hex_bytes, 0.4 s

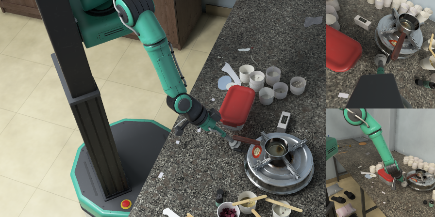R 101 1363 972, 63 77 -8, 15 -22 -97, 40. Camera 1402, -8 76 64, 99 10 0

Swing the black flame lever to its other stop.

7479967E987E82F76D000
